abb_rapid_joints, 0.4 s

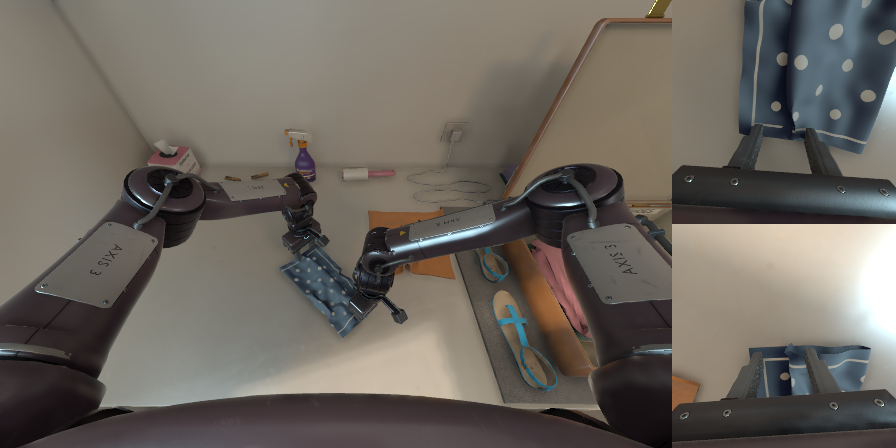R joints 83 20 -125 99 -53 -12 122, 381 -84 21, 0 0 -100, -71 71 0, 48. L joints 81 7 -125 53 -55 13 8, 568 101 22, 0 0 -100, -71 71 0, 48. Torso joints 800. Base. Head 0 52. Camera 133 0 725, 62 0 -79, 0 -100 0
T_ROB_R: MoveAbsJ [83.1,20.3,-125.3,98.9,-53.4,-11.9,121.7], vmax, fine, tool0;
T_ROB_R: g_MoveTo 48.1;
T_ROB_L: MoveAbsJ [80.8,6.7,-125.0,52.8,-54.8,12.6,8.1], vmax, fine, tool0;
T_ROB_L: g_MoveTo 48.0;
Set_torso [800.4];
Set_base [0.0,0.0,0.0];
Set_head [0.1,51.7];

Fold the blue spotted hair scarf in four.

T_ROB_R: MoveAbsJ [85.2,22.7,-124.7,100.0,-54.4,-10.4,120.5], vmax, fine, tool0;
T_ROB_R: g_MoveTo 54.1;
T_ROB_L: MoveAbsJ [81.7,4.4,-124.7,50.0,-56.5,14.6,7.6], vmax, fine, tool0;
T_ROB_L: g_MoveTo 54.0;
Set_head [0.2,51.7];
